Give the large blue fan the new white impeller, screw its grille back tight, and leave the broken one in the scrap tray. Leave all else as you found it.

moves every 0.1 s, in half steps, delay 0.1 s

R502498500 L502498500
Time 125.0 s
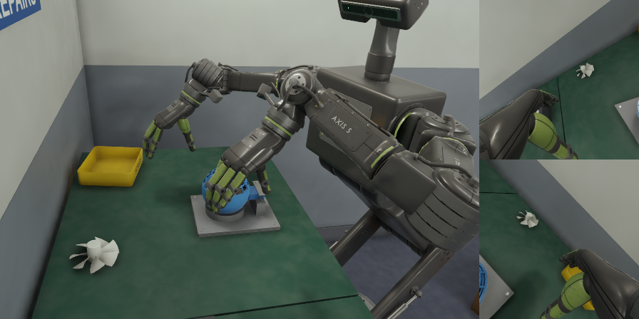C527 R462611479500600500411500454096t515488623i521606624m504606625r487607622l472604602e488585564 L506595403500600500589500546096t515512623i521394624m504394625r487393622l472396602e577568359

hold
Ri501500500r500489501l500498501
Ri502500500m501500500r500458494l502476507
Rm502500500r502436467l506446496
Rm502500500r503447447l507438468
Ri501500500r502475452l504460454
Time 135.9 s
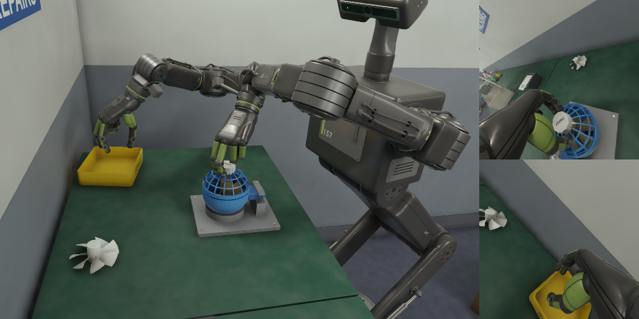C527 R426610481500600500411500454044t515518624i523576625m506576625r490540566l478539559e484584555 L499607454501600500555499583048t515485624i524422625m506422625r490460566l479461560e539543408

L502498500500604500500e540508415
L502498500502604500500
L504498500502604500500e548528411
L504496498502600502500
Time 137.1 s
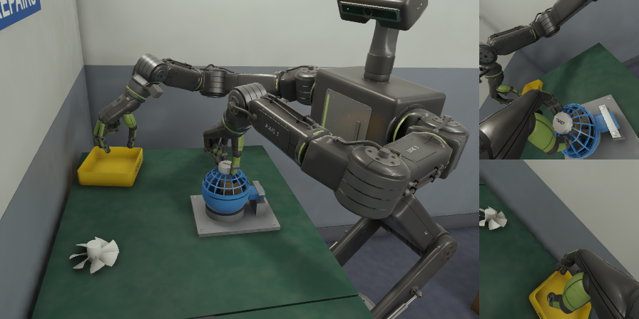C527 R426611481500600500411500454044t515518624i523576625m506576625r490540566l478539559e484585555 L499607455501600500541499409048t515485624i524422625m506422625r490460566l479461560e554567374

L502496500502596502500t500497500i500501500m500501500
L502500500502582502500t501485498i499507499m500506499r500499498l500500498
L502498500500556502500t500494500i500503500m500502500r500500499l501500500
L504498500498526500500t501482497i499509499m500508499r500500498l500499498
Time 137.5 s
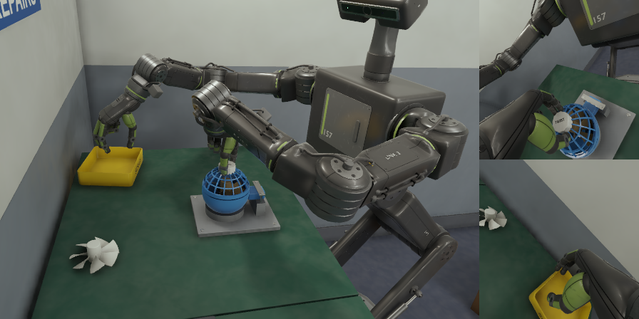C527 R426611481500600500411500454044t515518624i523576625m506576625r490540566l478539559e484583556 L498607454500600501478501402038t516479624i523425625m506425624r490460565l478461559e545576383

L504498500t499504501i501499501m500499501r500500501l500500501
L502498500500500502500l500500501
L502498500500500502500t500489498i500506499m500505499r500500501l501500501
Lt502469491i498515497m500514496r500500497l501499498
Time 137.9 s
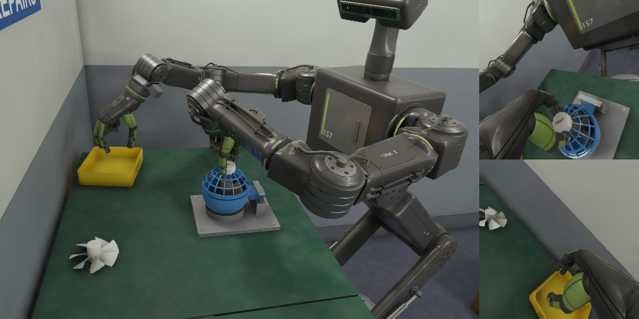C527 R426610481500600500411500454044t515518624i523576625m506576625r490540566l478539559e484583556 L499607455500600500471500404040t515481624i524426626m506425625r490460566l478461559e544576386

Lt505455481i497523493m500522492
Ll501500497
L504498500500488500500t505457481i498523493m499521492r500500497l500500498
L504498500500464500500t504459482m499520493l500500498e519494474
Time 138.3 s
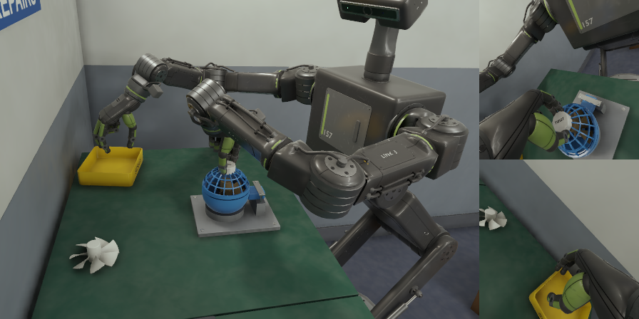C527 R426610481500600500411500454044t515518624i523576625m506576625r490540566l478539559e484583556 L499607454500600500473500404033t516476624i523428625m506429624r490460563l479460557e544576386

L504498500500436500500t504462484i498520494m499518493r500500497l500500498
L502498500500414500500t503466488i498517496m500515495r500499497l500499498
L502498500500404500500t503471491i498514497m500513496l500499498e543464455
L502498500500406500500t502475493i498512498m500511497r500499497l500499498
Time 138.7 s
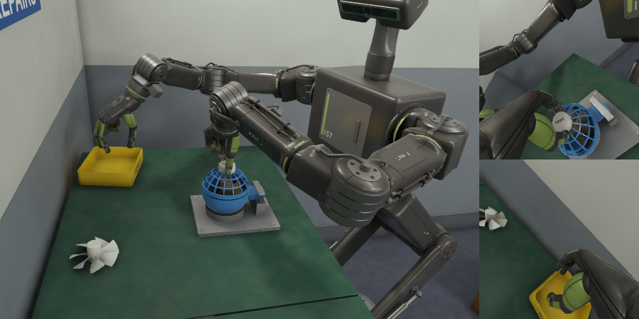C527 R426610481500600500411500454044t515518624i523576625m506576625r490540566l478539559e484583556 L499607454500600500524499403033t515476624i524429625m506429625r490459559l478460554e550574378

L502498500500410500500t502479495i498510498m500509498l500499498
L502498500500412500500t502482495i498508498m500508498r500499498l500499498
L502500500502412500500t502483496i499508498m500507498e498470506
L502500500502408500500r500499499
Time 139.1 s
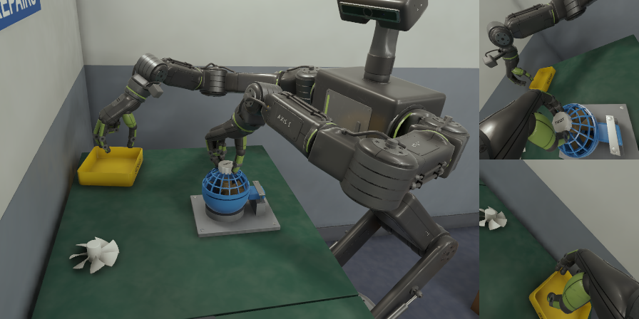C527 R426610481500600500411500454044t515518624i523576625m506576625r490540566l478539559e484584556 L499607454500600499579499439034t515477624i524428625m506428625r490458557l478458552e556563373

L502500500500404498500t503477494i499511498m500510497r500499499
L502498500500400498500t504471491i498514497m500513496
L502500500500396500500t504470490i498515496m500514495
L502500498500394500500t504469490i498516496m499515495
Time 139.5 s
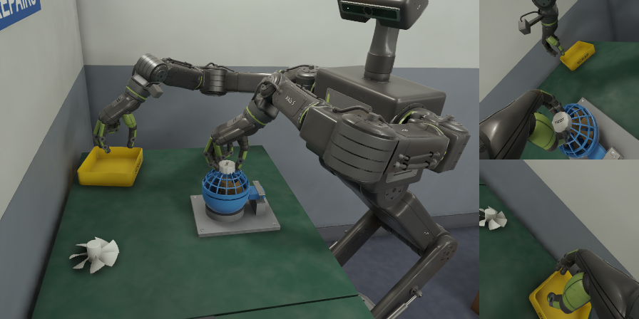C527 R426610481500600500411500454044t515518624i523576625m506576625r490540566l478539559e484583556 L499606455500600500600500506033t515477624i524429625m506428625r490457556l478458551e550557381

L502500498498394498500t504470490i498515496e454464591
L502500500498394498500e468436601
L502500498498394498500t504471491i498514497m500513496e476446598
L502498498500394498500t504472492i498513497m500512497
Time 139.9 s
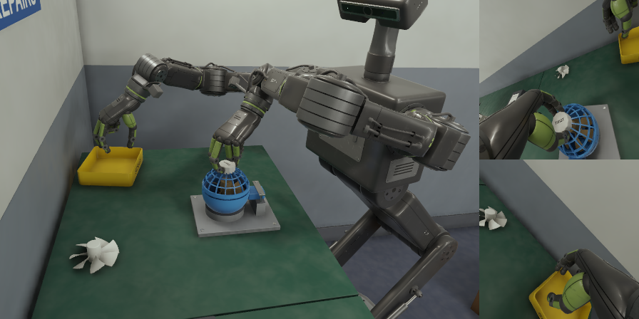C527 R426610481500600500411500454044t515518624i523576625m506576625r490540566l478539559e484583555 L499606455500600500566500575033t515477624i524429625m505429625r490457556l478458551e541547400

L502498498500394500500t504473492
L504498498500394500500t503475493i498512497m500511497e479510564
L504496498500394500500t503477494i498511498m500510497e491490562
L504496498500406500500t502478494m500509497e497484554
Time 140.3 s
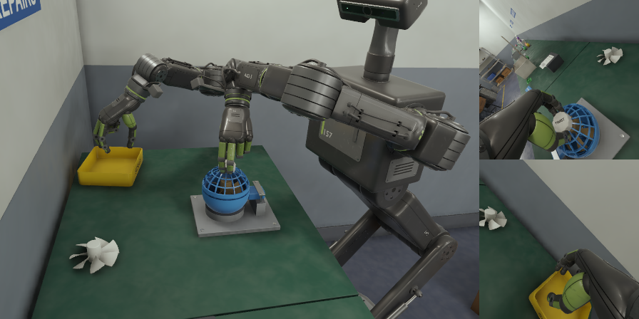C527 R426610481500600500411500454044t515518624i523576625m506576625r490540566l478539559e484583555 L499606455500600500493500600033t515477625i524429625m506429625r490457556l478458551e536547415

L504496500500424500500t502479495i499510498e503478546
L504494500500448500500t502480495i499509498m500508498e511464544
L502492498502476500500
hold
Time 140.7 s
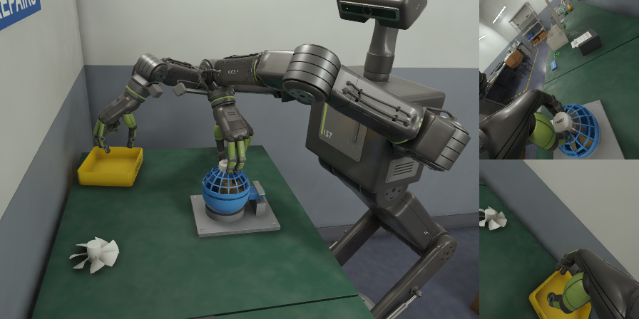C527 R426610481500600500411500454044t515518624i523576625m506576625r490540566l478539559e484583555 L499605455500600499446501584034t515478625i524429626m506429625r490457556l478458551e537541426

L502496500500500500500
hold
Lt502479495i499511498m500509497
L504498498
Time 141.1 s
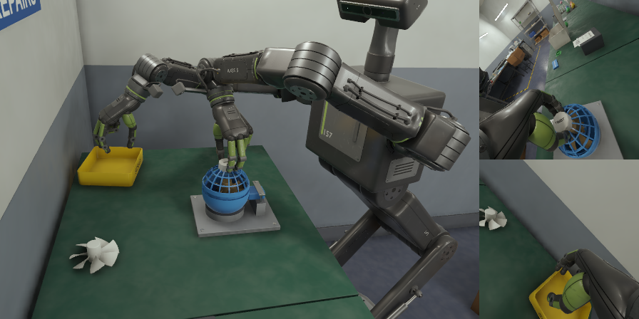C527 R426610481500600500411500454044t515518624i523576625m506576625r490540566l478539559e484583555 L498605455501600499445501584034t515477624i524429626m506429626r490457556l478458551e537540427

hold
hold
L502486500t502480495i498510497
L504470498t502481495
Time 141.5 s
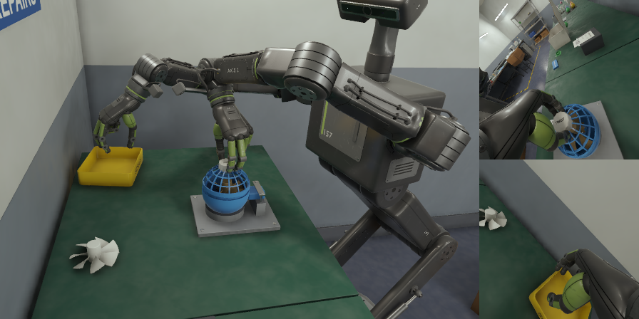C527 R426610481500600500411500454044t515518624i523576625m506576625r490540566l478539559e484583555 L499605455501600500445501584034t515477625i524429626m506429625r490457556l478458551e537540426

L516458488t502482495m500508497
R504494498 L529452475t502480495m500509497e525462473
R510484496500498500500 L551456455t502476493i499512497m500511496e543438461
R520474492500496500500 L569462437t503472492i498514497m500512496e561426449
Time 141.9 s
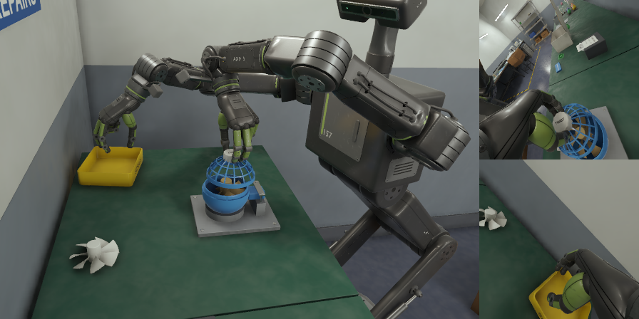C527 R426610481500600500411500454044t515518624i523576625m506576625r490540566l478539559e484583555 L503596451500600500446500584034t516478624i524429625m506429625r490457556l478458551e540535423

R546470483500494500500 L582466428t503471491m500513496e569430441
R573472474500494500500 L582470428e577434446
R589480468500494500500 L582474428t503472491e589430464
R593490466500494500500 L580474428500498500500t502474492m500512496e593440466
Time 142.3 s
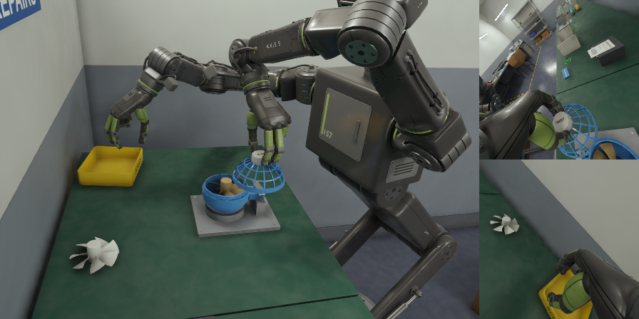C527 R437605477500600500413500450044t515518624i523576625m506577625r490540566l478539559e484582556 L519589436500600500446500584033t516477624i524429626m506429625r490457556l478458551e555519411

R595496466500494500500 L579472430e585460452
R597498464500492500500 L575476434t502476493i499513497m500511496e577478444
R597498462500492498500 L557482447t502477494
R595498464500494498500 L537488467500500498500i499512497
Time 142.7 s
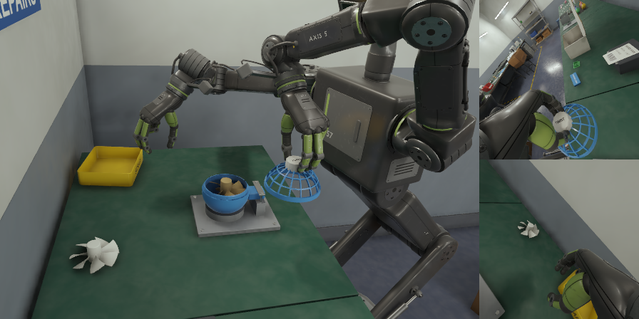C527 R458604470499600500416499446044t515518624i523576625m506577625r490540566l478539559e484582555 L536584421499600500445499584033t516477624i524429626m506429625r490457556l478458551e575509401

R593498466500494500500 L516492484t502478494
R595498466502494500500 Lt502479494i498511497m500510497
R597500464502494498500 L502498500
R597502464500492498500
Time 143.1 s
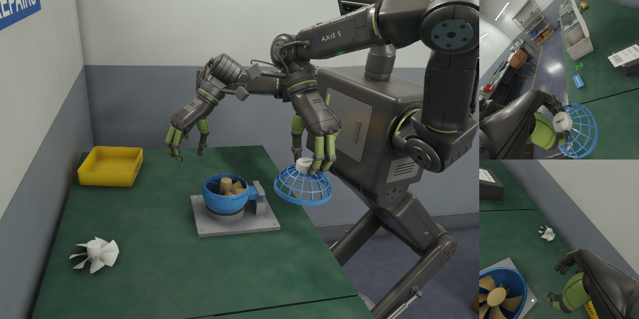C527 R478604462500600500418500442044t515518624i523576625m506577625r490540566l478539559e482582547 L539583418500600501445500584034t516477624i524429625m506429625r490457556l478458551e580509397

R593506466500492500500e491484444 Lt502476493i498512497m499511496
R585512470500494500500e493478446 Lt502474492i498513497m499512496
R558518479500494500500e497492462 Lt502473492
R532520489e498504482
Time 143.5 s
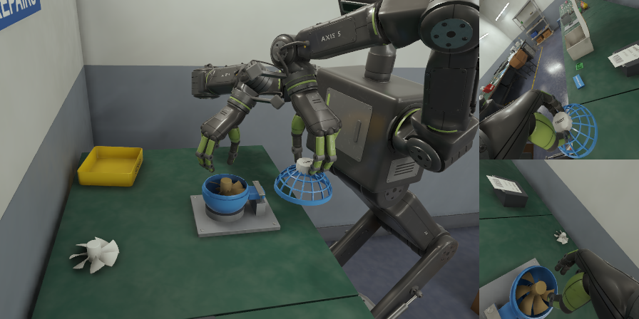C527 R497607455500600500421500438044t515518624i523576625m506577625r490540566l478539559e479580535 L539583418500600500445500584033t516477624i524429625m506429625r490457556l478458551e580508397

R514512496 Li499514497
hold
hold
R500498500500498500500
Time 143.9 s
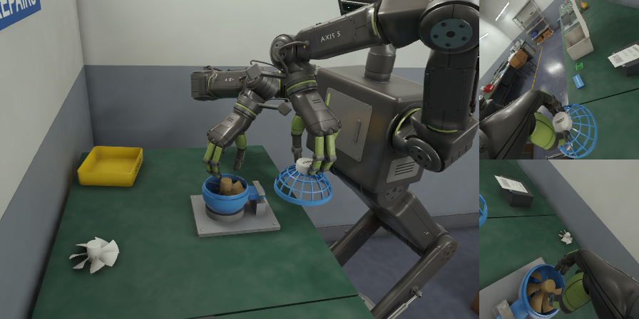C527 R500609455500600500422500437044t515518624i523576625m506577625r490540566l478539559e479580533 L539583418500600500445500584033t516477624i524429626m506429625r490457556l478458551e580508397

Lt502475493i498513497m500511496
hold
R502498502 Lt502477494i498512497
R502504502500490500500 Lm500510497
R504512502500480500500
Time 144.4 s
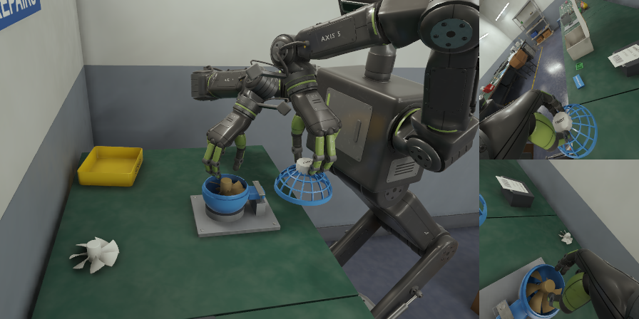C527 R499609455500600500423500437044t515518624i523576625m506577625r490540566l478539559e479580533 L539583418500600500445500584033t516477624i524429626m506429625r490457556l478458551e580508397

R502522504500474500500
R502528504500470500500
R502526502500470500500
R502518500500476500500
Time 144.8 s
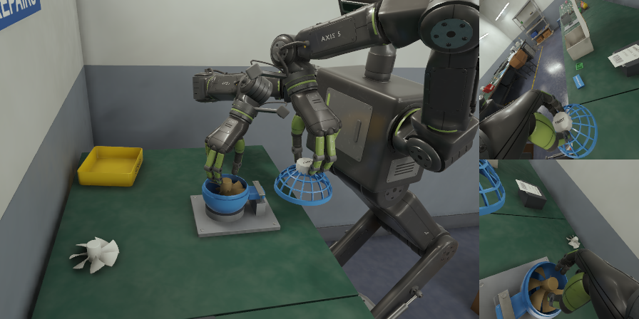C527 R500614455500600500436500423044t515518624i523576625m506577625r490540566l478539559e480584539 L539583418500600500445500584033t515477624i524429626m506429625r490457556l478458551e580508397

R502516500500486500500
R502516500t500504500i500496500m500496500
R502514500t501511498i500495499m500495499r500500499
R502508500t500503500i500497500m500496500r501500500
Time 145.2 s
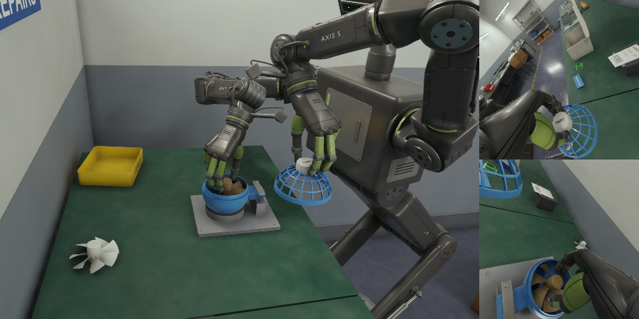C527 R500618455500600501445500416043t515518624i523576625m506576625r490540566l478539559e481587543 L539583418500600500445500584033t515477624i524429626m506429625r490457556l478458551e580508397

Rt501513498i500494499m500495499r500500499l500500499
Rt499497501i500501501m500501501r500500501l501500500
Ri500501501m500501501
Ri500491501m500490501
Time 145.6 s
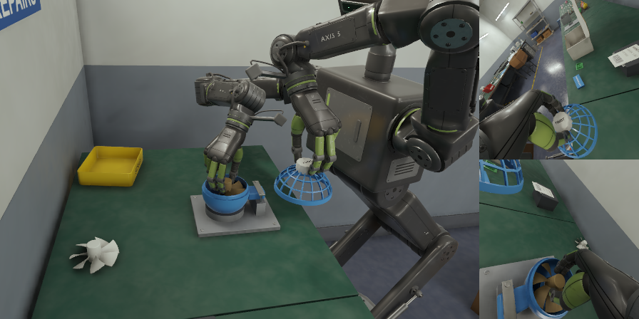C527 R500619455500600500445500416029t516526624i523570625m506570625r490540566l478539559e482588543 L539583418500600500445500584033t515477624i524429626m506429625r490457556l478458551e580508397

Rt500503500i500498500m500498500r500500499
Rt502520495i499491497m500491496r500500498l500500499
Rt500510500i500494499m500494499r500500499l500500501
Rt501510497i500491498m500492498l500500499
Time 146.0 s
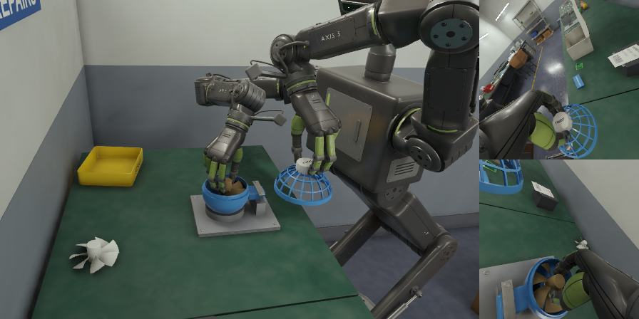C527 R500619455500600500445500417025t515526624i523566625m506566625r490540566l479539559e482588543 L539583418500600500445500584033t515477624i524429626m506429625r490457556l478458551e580508397

Rt502525491i498485496m500487496r500501498l500501498
Rt505540480i497478491m499480490r500500497l501500497
Rt505541480l501500497
Rt505542479i496477491m499479490r500500497l501500498
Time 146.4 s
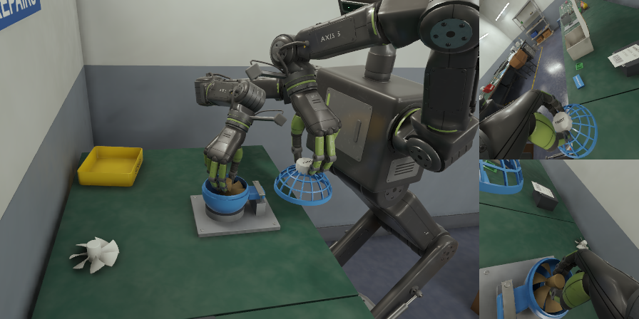C527 R500619455500600500445500416019t515528624i525562625m506563624r490540563l479539557e482588543 L539583418500600500445500584033t515477624i524429626m506429625r490457556l478458551e580508397

Rr500500497l500500498
Rl500500498
Rt505540480r500500497l500500498
Rt505539482i499479492m496480491l500501498
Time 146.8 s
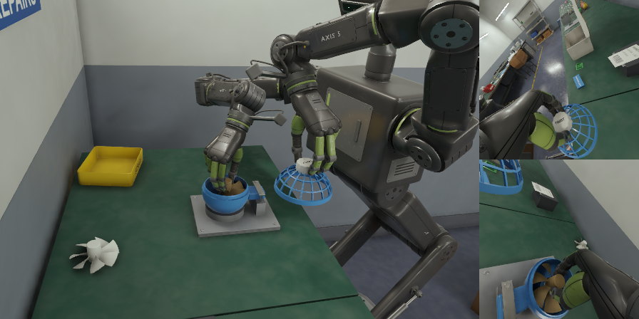C527 R500619455500600500445500417020t515528624i521563625m509563625r490540560l479539554e482588543 L539583418500600500445500584033t515477624i524429626m506429625r490457556l478458551e580508397

Rt504537483i499480492m496481491r500501497l500501498
Rt504534485i499481493m498483492l500501498
R500496500t504533486i499482493
R500492500t503532487m501485493r499501499l500501499
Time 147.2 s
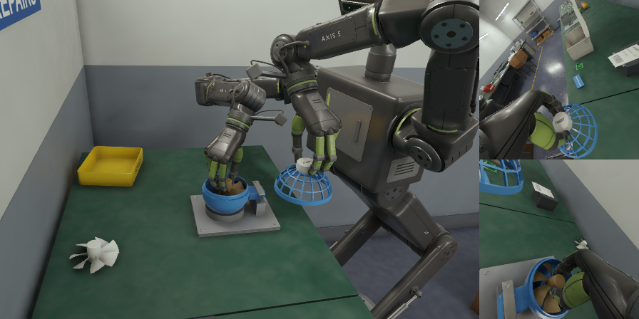C527 R500619455500600500445500417019t516528624i522563625m505562625r490541557l479541552e481588543 L539583418500600500445500584033t515477624i524429626m506429625r490457556l478458551e580508397

R502486500t502531487i498483494
R504478500498500500500t501530488i497484494m498486493r500502499
R504468500t501529489
R504462500i497484494
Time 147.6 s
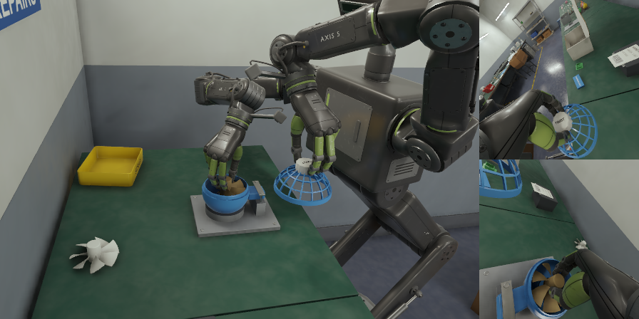C527 R500617455501600500445500417019t517528624i524562625m505562625r490542556l478541551e481587543 L539583418500600500445500584033t515477624i524429626m506429625r490457556l478458551e580508397

R502462498m501487494
R500460500t501523492i498489496m501490496
R492460506502506500500t500508498i499496499m500497499
R478458514500512500500t500501500i500499500m499499500
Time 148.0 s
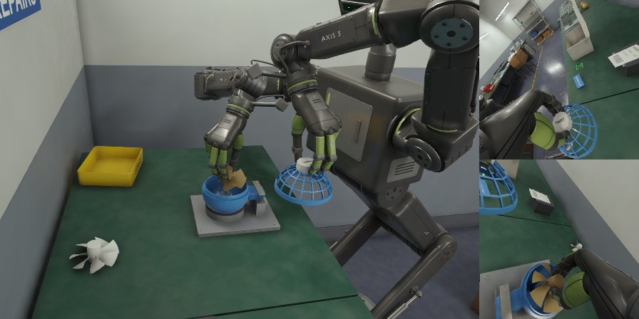C527 R499609455500600500444500417019t516528624i525562625m506562625r490543556l478541551e481583542 L539583418500600500445500584033t515477624i524429626m506429625r490457556l478458551e580508397

R447470529500514500500t500501500i500499500m499499500
R421484546500516500500t499504500i499499500m501500500r500498510l501498508
R407496554500518498500t499510498i498496499m501498499r500498509
R405502554500520500500t500516496i498493498m501495498r500499505l500499504e521496566
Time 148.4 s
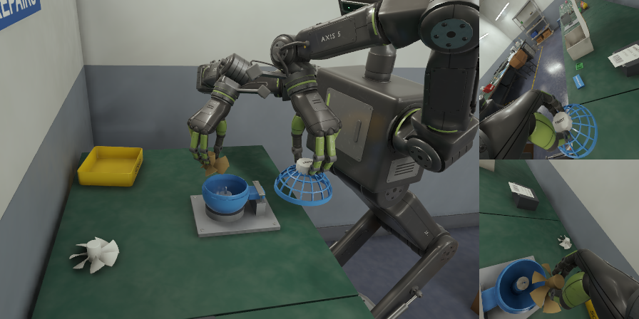C527 R486604462500600500435500424022t516526625i525563626m505563626r491541561l479540555e482580549 L539583418500600500445500584033t515477624i524429626m506429625r490457556l478458551e580508397

R405506552500518500500t501520494i498490497m500491496r499500497l500500498e521498556
R405506552500518502500t502518495r500500497l501500497
R407506552500518502500r500500497l501501498
R407506554500518502500r500500497l501501498
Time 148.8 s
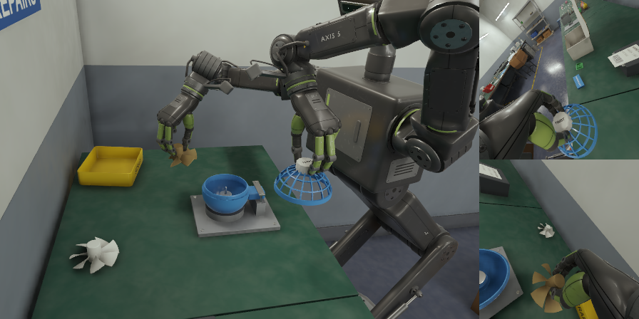C527 R465606474501600500425500434020t515528624i524563626m505563625r490540561l479540555e486580562 L539583418500600500445500584033t515477624i524429626m506429625r490457556l478458551e580509397

R405508554500520500500l500500498
R407508552502520500500r500501497l500500498
R409506550502518502500
R407504550500518502500
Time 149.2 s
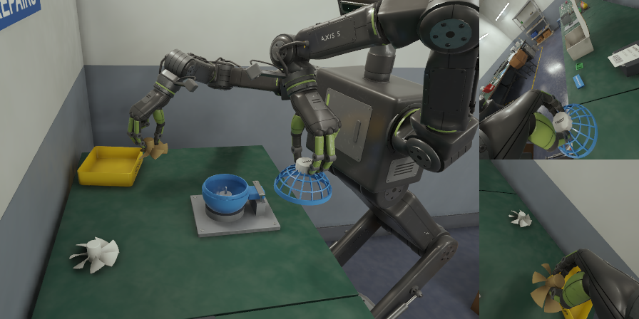C527 R443608485501600500417501445020t516528624i524563626m505563625r490541558l479540553e489581567 L539583419500600500445500584033t515477624i524429626m506429625r490457556l478458551e580509397

R407508552500518502500t502517496i498491497m500492497r499501498l500501499e500498500
R409514550500518502500e498498496
R413524548500518502500t502516496r499501499l500501499
R423534542500518502500i499492498m500493498r500501499l500501499
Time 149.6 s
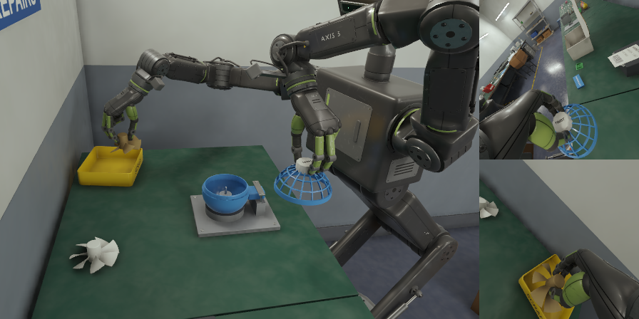C527 R422611497501600500410501457020t516528625i524563626m505563625r490542556l478541552e489581566 L539583419500600500445500584033t515477624i524429626m506429625r490457556l478458551e580509397

R451538527502516502500t501514496i499493498m500494498
R480534512502514502500t501513496
R496518502500508502500t501512497i499494498m501495498
R502504498t501511497
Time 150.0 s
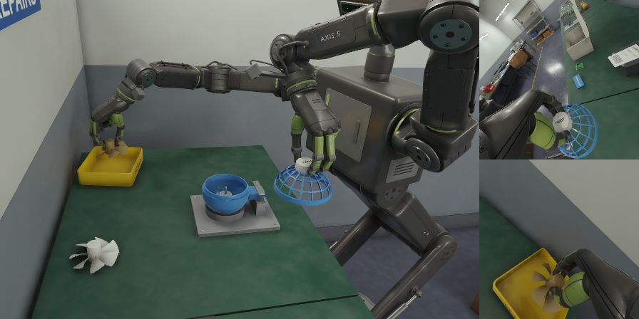C527 R412619502501600500406501467020t516528625i524563626m505563625r490543556l478542551e488584564 L539583418500600500445500584033t515477624i524429626m506429625r490457556l478458551e580509397

hold
Rt501513497i498493498m500494498
hold
Rm499493497 Lt501477494
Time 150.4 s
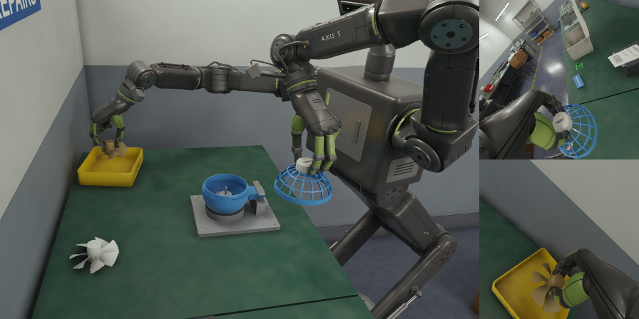C527 R412619502500600500405500467021t516528625i524563626m506563626r490543556l478542551e488584564 L539583418500600500445500584033t515477624i524429626m506429625r490457556l478458551e580509397

Rt501514496
R504496498
Ri499492498
R502496498t501515496
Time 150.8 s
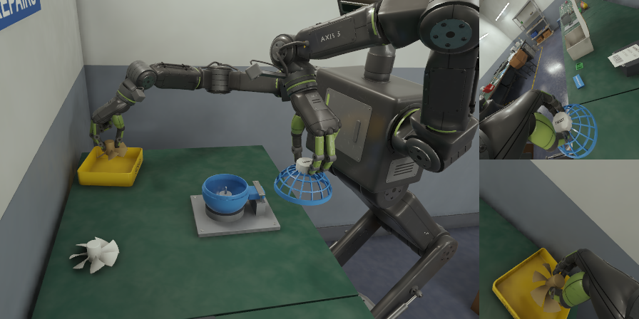C527 R413619502500600500405500467020t516528625i524563626m505563625r490543556l478542551e488584564 L539583418500600500445500584033t515477624i524429626m506429625r490457556l478458551e580509397

Rt501516496
Rt501515496
R502504500
R504516500t501514496
R504534500
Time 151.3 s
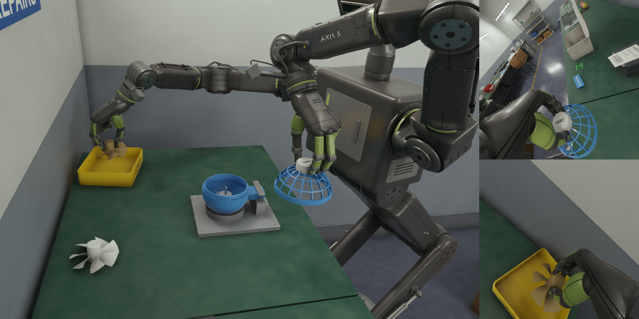C527 R412620502500600500406500467020t516528625i524563626m505563625r490543556l478542551e488584564 L539583418500600500445500584033t515477624i524429626m506429625r490457556l478458551e580509397

R502548498
R502550500t500513497
R502540500m501494498
R502526500
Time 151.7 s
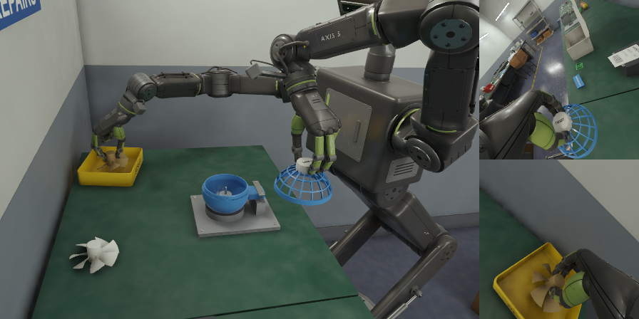C527 R413630502500600500406500467020t516528625i524563626m505563625r490543556l478542551e488588564 L539583418500600500445500584033t515477624i524429626m506429625r490457556l478458551e580509397

R502516498
R502508498t501507498i499497499m500497499
Rt500501500i500501500m499500500
Rt500498500i500503500m499502500
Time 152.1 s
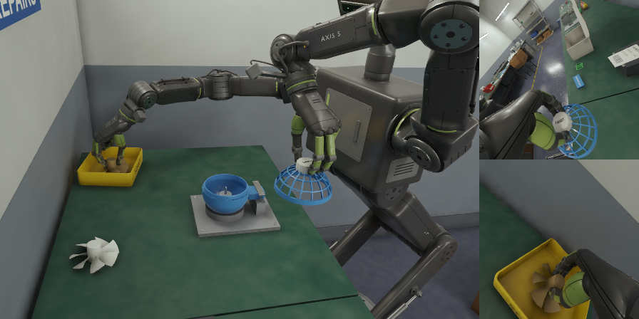C527 R412634502500600500405500467021t516527625i524563626m506563625r490543556l478542551e489589564 L539583418500600500445500584033t515477624i524429626m506429625r490457556l478458551e580509397

R502502500t500496500i500504500m499504500
Rt500492500i500510500m500509500r500499502l500499501
Ri500508500m501508500r500497503l501498505
Rt499497500i499505500m501505500r500498506l500499503
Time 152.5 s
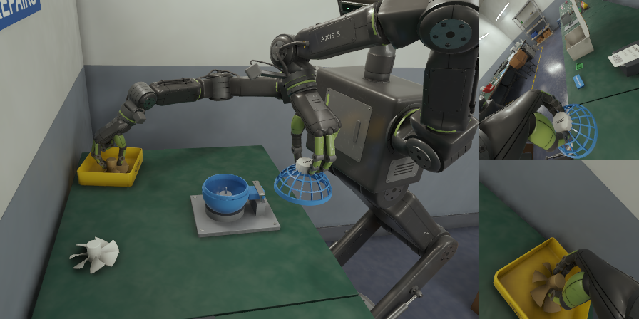C527 R412635502500600500405500467029t516523625i524568626m505567625r490543556l478542551e489590564 L539583418500600500445500584033t515477624i524429626m506429625r490457556l478458551e580509397

Rt499501500r500499504l501498506
Rr500500503
Rr500500502
Rr500500502l500500502
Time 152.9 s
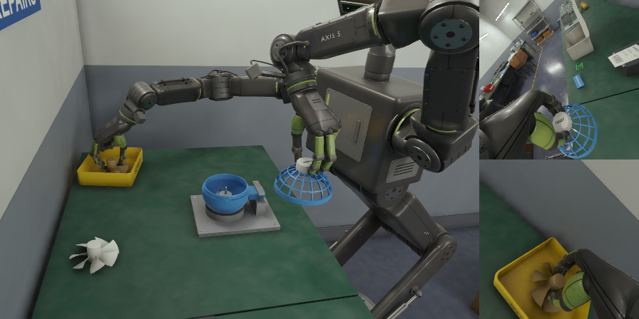C527 R413635502500600500405500467037t515521625i523573626m506572625r490540561l479539557e489590564 L539583418500600500445500584033t515477624i524429626m506429625r490457556l478458551e580509397

Rr500500502
Rr500500502
Rr500500502
Rr500500502 Lt503477494i498512497m501511496
R502488500t500496500i500503500m500504500
R504472500
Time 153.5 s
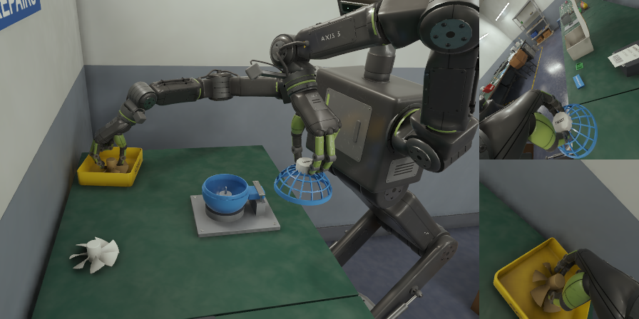C527 R413634502500600500405500467037t515521625i523573626m506572625r490540565l478539559e489590564 L539583418500600500445500584034t515477624i524429625m506429625r490457556l478458551e580509397

R504448494
R504424486500502500500e490472490
R509424464e483466476
R515440432500502500500e477478456
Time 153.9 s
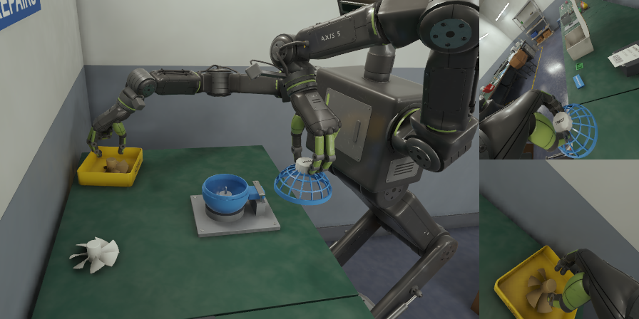C527 R413622500500600500405500468044t515517625i523576626m506576626r490540566l478539559e488586563 L539583419500600500445500584034t516478625i524429625m507429625r490457556l478458551e580509397

R522462406502502500500e475490439
R524480394502502500500
R522492392500504500500
R524496392
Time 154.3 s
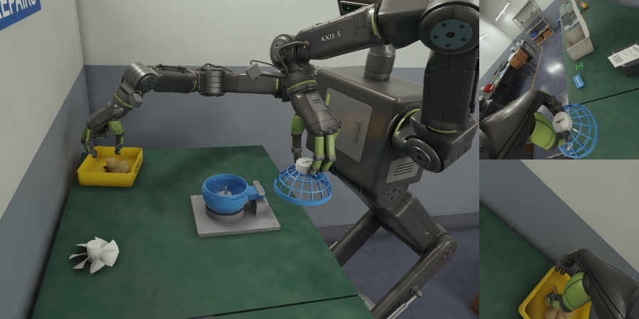C527 R417616480500600500405501470044t515517625i523576626m506576626r490540566l478539559e483583551 L539583418500600500445500584034t516478625i524429625m507429625r490457556l478458551e580509397

R524496394500502502500
R524496392500502502500
R524498390500502500500e496488408
R524498392500502500500
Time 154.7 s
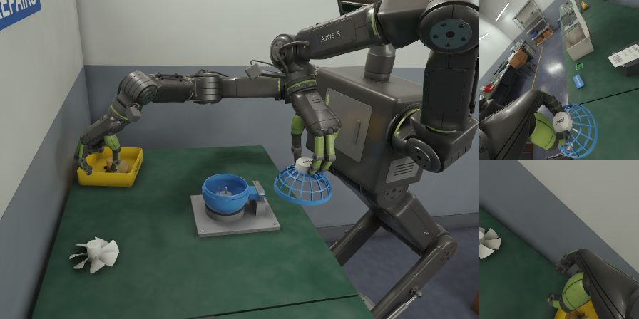C527 R422616456500600500404500472044t515517625i523576626m506576626r490540566l478539559e480583533 L539583418500600500445500584034t516478625i524429625m507429625r490457556l478458551e580509397

R524496392500502502500
R524498392500502502500
R524498392500504502500
R524500394
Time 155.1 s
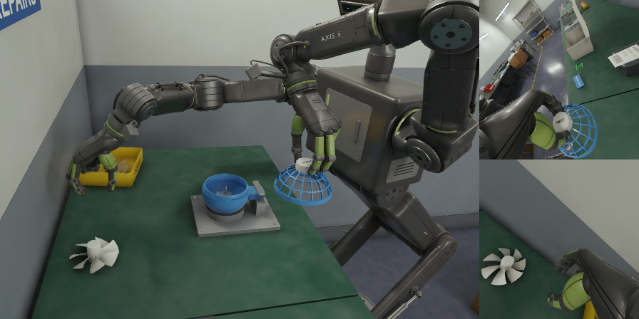C527 R426616433501600500404501473044t515517625i523576626m506576626r490540566l478539559e481580511 L539583418500600500445500584034t516478625i524429625m507429625r490457556l478458551e580509397

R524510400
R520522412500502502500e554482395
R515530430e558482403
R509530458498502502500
